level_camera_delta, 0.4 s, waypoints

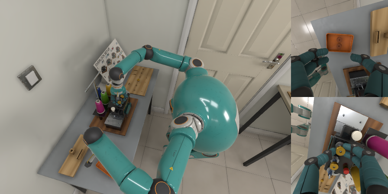R -137 735 600, -1 100 0, -99 0 -16, 15, tips 0 -16 145, 12 16 146, -12 16 146. L -176 748 250, -1 100 0, -87 0 50, 50, tips 0 34 131, 12 -33 132, -12 -33 132. Base. Camera 918, 3 75 66, 100 -4 0

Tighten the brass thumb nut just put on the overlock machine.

R499500499500597501485t500516493i500489496m500488496 L500500500500500500499t500500500i500500500m500500499
